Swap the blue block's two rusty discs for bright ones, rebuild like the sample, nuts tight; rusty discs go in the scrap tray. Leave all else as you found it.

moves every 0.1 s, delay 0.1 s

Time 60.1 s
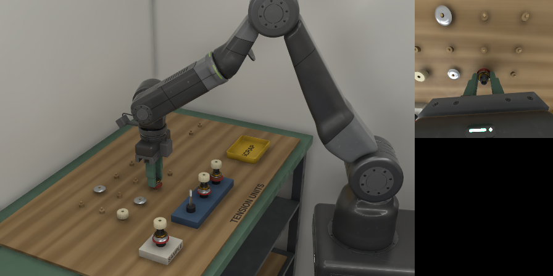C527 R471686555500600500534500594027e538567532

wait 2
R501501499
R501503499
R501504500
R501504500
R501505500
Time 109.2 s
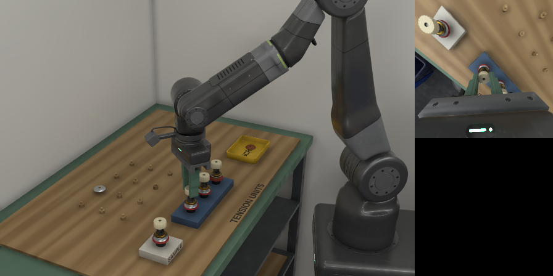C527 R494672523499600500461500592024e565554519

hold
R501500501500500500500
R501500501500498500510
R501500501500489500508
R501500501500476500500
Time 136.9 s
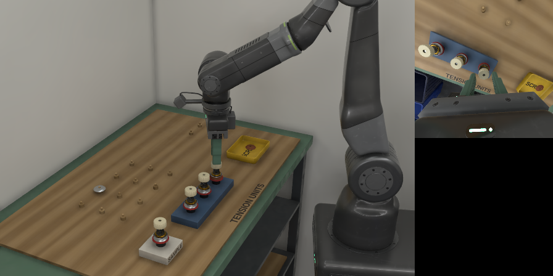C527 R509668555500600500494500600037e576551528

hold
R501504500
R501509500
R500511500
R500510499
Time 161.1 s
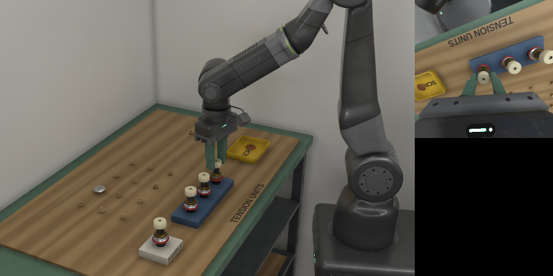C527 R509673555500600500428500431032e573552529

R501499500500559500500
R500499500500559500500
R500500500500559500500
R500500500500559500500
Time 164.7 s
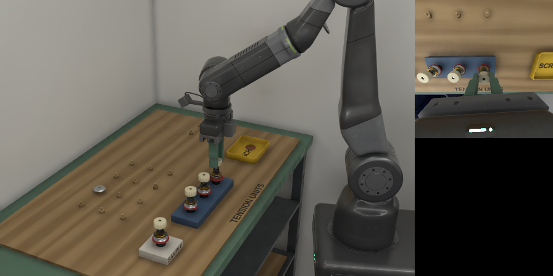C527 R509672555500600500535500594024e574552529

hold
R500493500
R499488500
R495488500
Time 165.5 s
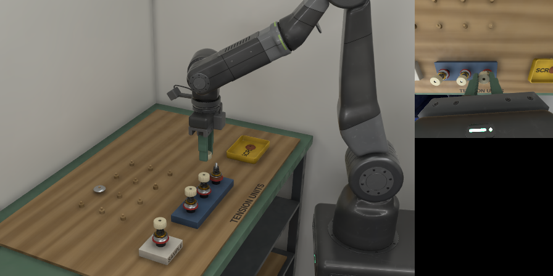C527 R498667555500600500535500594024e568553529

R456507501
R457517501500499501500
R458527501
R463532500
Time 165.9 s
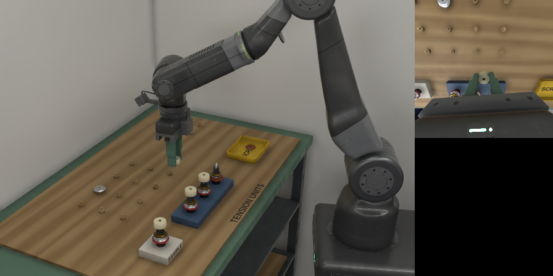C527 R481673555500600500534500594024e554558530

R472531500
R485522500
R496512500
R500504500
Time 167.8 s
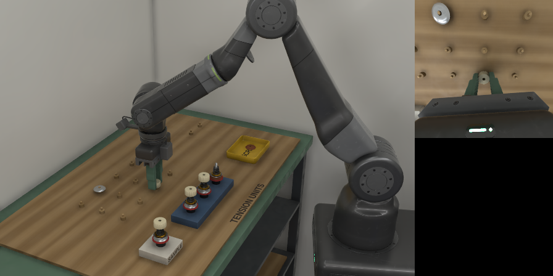C527 R471688555500600500534500594024e537568532

hold
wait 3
R501492500500500500504
R502484500
R504473500
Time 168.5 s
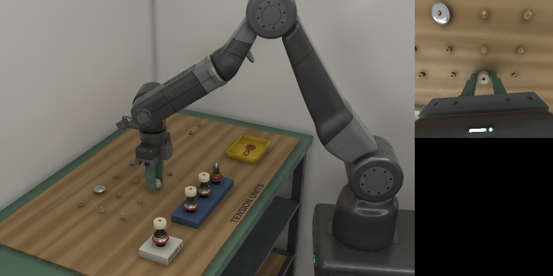C527 R471687555500600500534500594034e537568532

R509464499
R522462499500501500500
R536467499
R544480499500501500500
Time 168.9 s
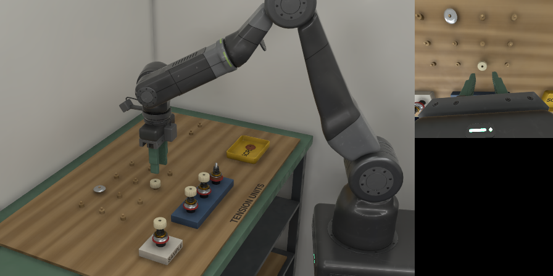C527 R475673555500600500535500594038e548561531

R547493499
R547499500500501499500
R546499500500502499500
R541499499500502500500
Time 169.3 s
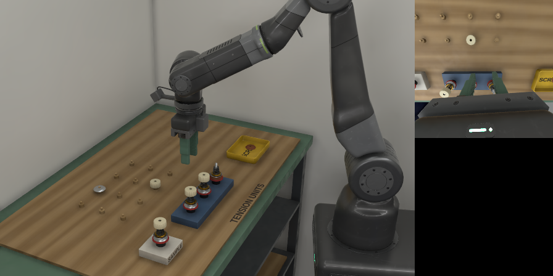C527 R495668555500600500536500593038e565554529

R533500499
R519502499
R507504500
R501503500
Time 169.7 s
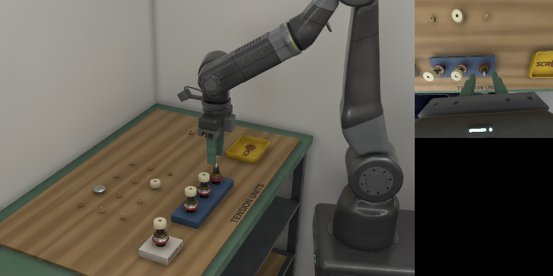C527 R509669555499600500538500593038e576551528

hold
hold
R501505500
R501511500
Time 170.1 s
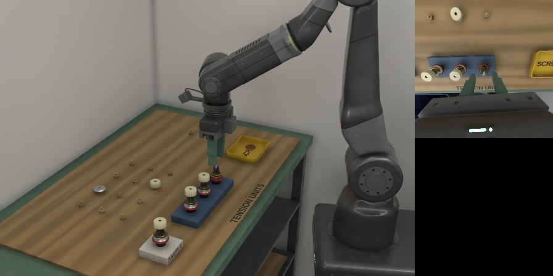C527 R510670555500600500538500593038e575551528

R500516499
R500519499
R500517500
R500512500
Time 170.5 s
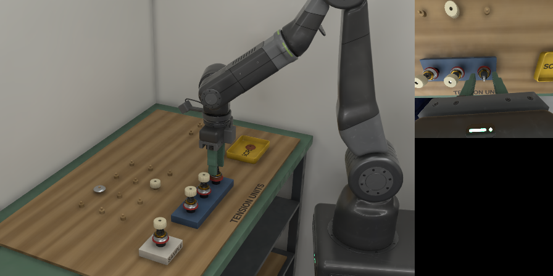C527 R509677555500600500538500593038e571552529

R501507500
hold
hold
R501499500500501500483
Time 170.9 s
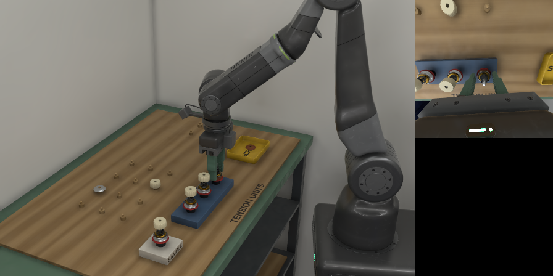C527 R509680555500600500538500593038e568553530

hold
R500500500500500500500
hold
hold
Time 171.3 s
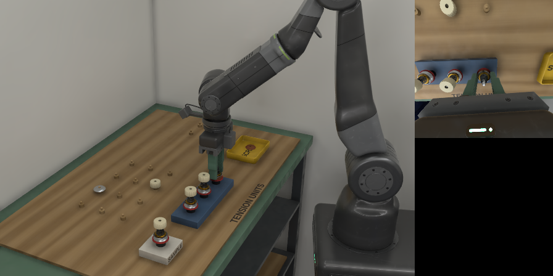C527 R509679555500600500538500592029e568553530

hold
hold
R501500500500500500490
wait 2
R501495499
R501489499
R500478500
R500471500
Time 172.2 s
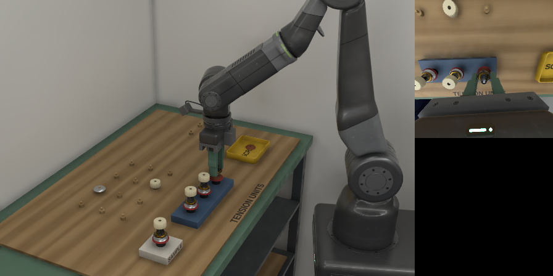C527 R510676555500600500538500592029e570553529

R499475501
R495485503
R484493509500502500500
R474498515500503500500
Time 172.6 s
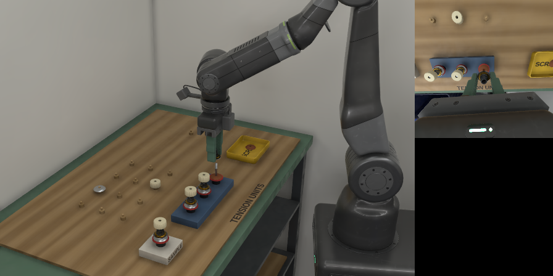C527 R508667556500600500538500592029e576551528

R466501520500504500500
R461504523500504500500
R459514524500504500500
R461525522500503501500
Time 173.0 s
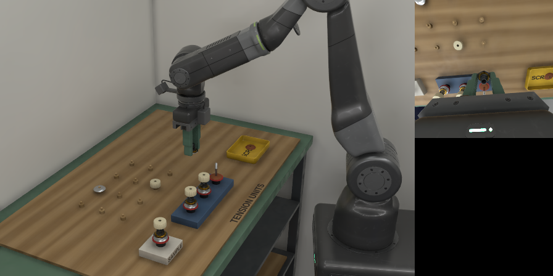C527 R492668565500600500544500590029e563555533

R469533518501503501500
R478534513
R489526506
R498515502
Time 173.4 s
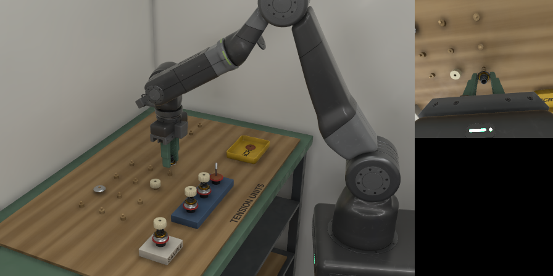C527 R479683572500600500547500588029e542565539

R501506500
hold
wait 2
R501500499
R501502499
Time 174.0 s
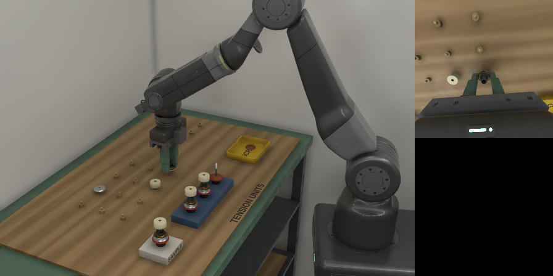C527 R479685572500600500547500588029e541566539

R501505499
R501506500
R501504500
R501502500
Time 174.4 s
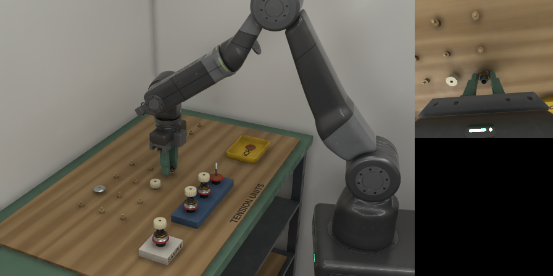C527 R479687572500600500547500588029e540567540

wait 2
R501499499500500500510
R501499499500500500508
hold
R501500500
hold
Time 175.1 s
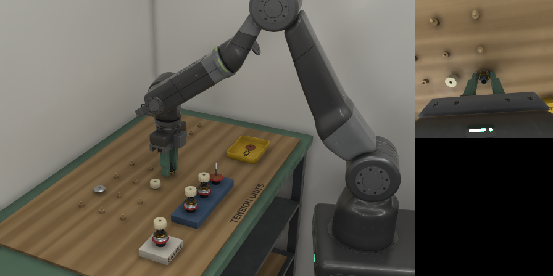C527 R479688572500600500547500588034e540567540

hold
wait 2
R501490500
R501479499
R504466498
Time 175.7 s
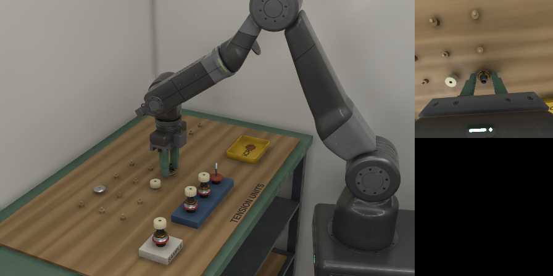C527 R479685572500600500547500588037e542565539

R509458495
R523463486500498500500
R538475478500497500500
R545487474500496500500
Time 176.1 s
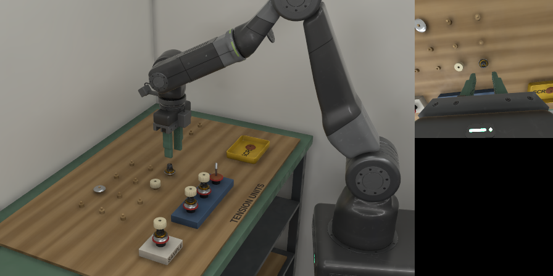C527 R486670568500600500545500589037e558557534

R546495474500496500500
R543499475499496499500
R538500478499496499500
R524503487500497500500
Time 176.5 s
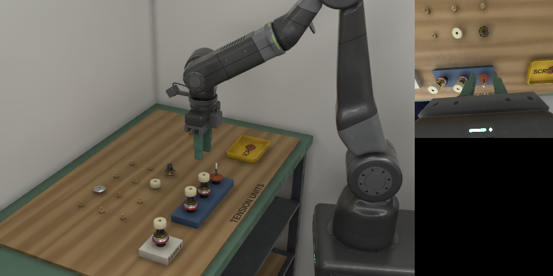C527 R503668558500600500541500591037e571552530

R510504495
R502503499
hold
R500500500
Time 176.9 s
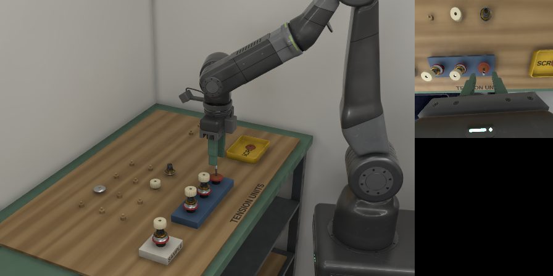C527 R510669555499600500538500592037e576551528

hold
R500501500
R500505500
R500511500
R500517500
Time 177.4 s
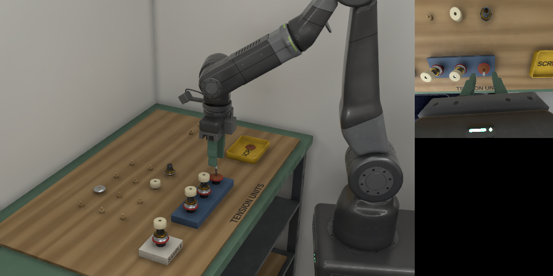C527 R509670555500600500538500592037e575551528

R501521500
R501519500
R500514500
R500508500
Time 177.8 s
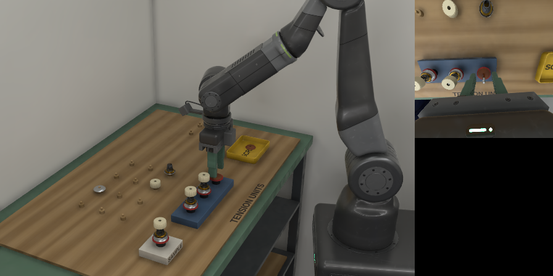C527 R509679555500600500538500592037e567553530

hold
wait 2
R501500499500500500484
hold
hold
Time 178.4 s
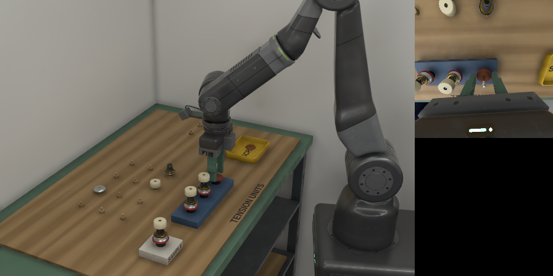C527 R509681555500600500538500592037e567554530

R500499500
hold
hold
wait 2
R501493500
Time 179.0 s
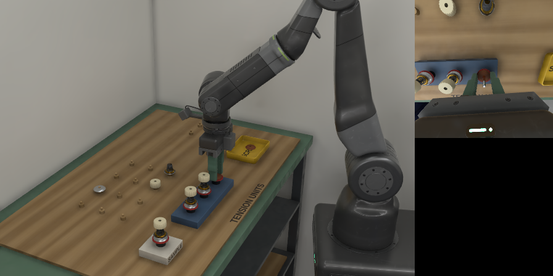C527 R509680555500600500538500592029e567554530

R501485500
R501475500
R501468501
R503474504500501500500
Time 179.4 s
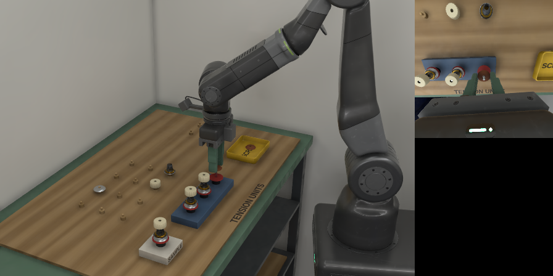C527 R509670555499600500538500592029e575551529

R506486510500503499500
R510494523500508499500
R516498534500512500500
R520500539500514500500
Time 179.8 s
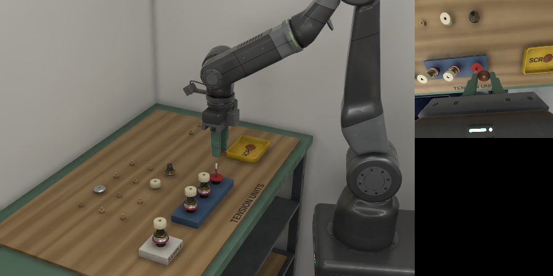C527 R513667562500600500546500589029e578551529

R520500541501514500500
R520501541501514500500
R520503541500514500500
R520512541500514500500
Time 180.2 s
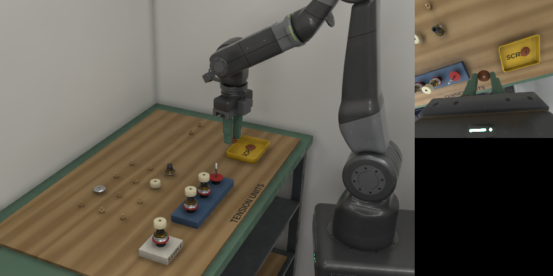C527 R522667582499600499566501575029e578551536

R520522541501513499500
R517529536501511499500
R513532528501509500500
R508525515501505500500
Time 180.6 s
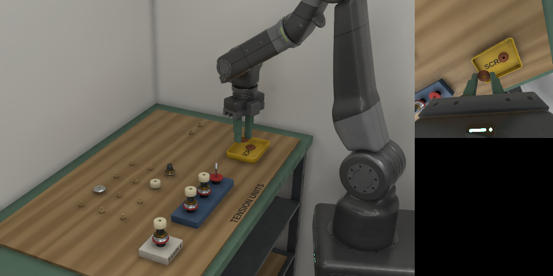C527 R529677597500600499577501564029e572554544

R503514505501502500500
R501506500
hold
hold
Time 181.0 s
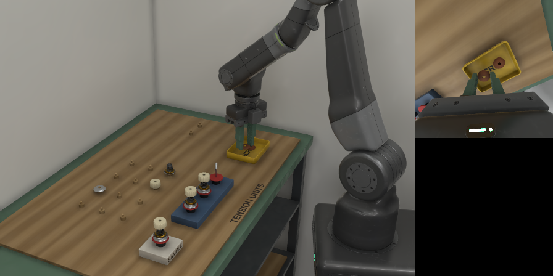C527 R531683600500600500579500561029e568556549

R500499499
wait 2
R500505499
R500510499
R500512499
R500511499
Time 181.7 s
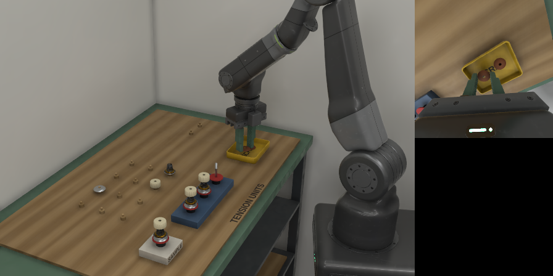C527 R531685599500600500579500561029e566557550

R500507499
R501503499500500500510
R501500500500500500505
hold
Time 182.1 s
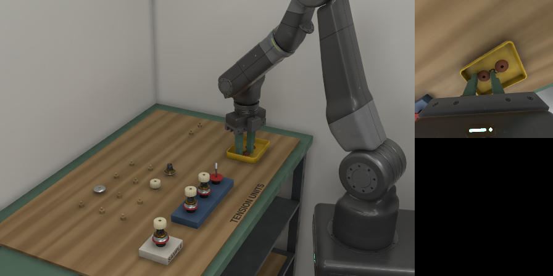C527 R530689599500600500579500561029e564558552

R500499499
hold
hold
hold
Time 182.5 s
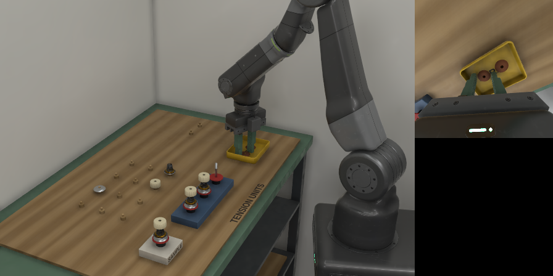C527 R530689599500600500579500561034e564558552

hold
R501491499500500500504
R500482499
R495476496500498500500
R487475493500496500500
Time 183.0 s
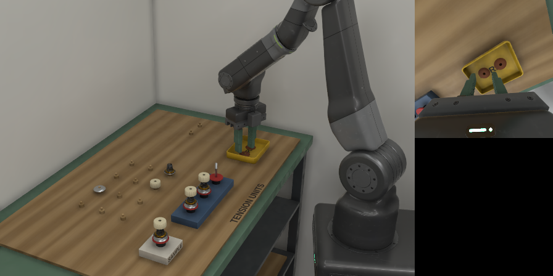C527 R529682599500600500578500562038e568556549

R473484486500492500500
R460494479500489500500
R454500476500488500500
R454500475500488500500
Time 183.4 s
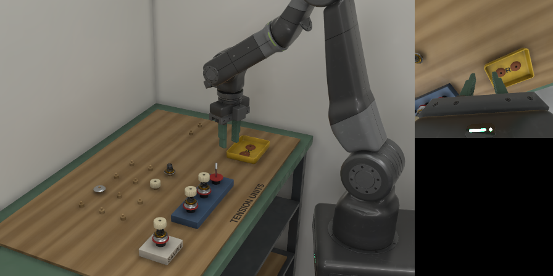C527 R516678592500600500570500571038e566556545

R454500475500489500500
R453499476500490501500
R454499476500490501500
R454499476499491501500
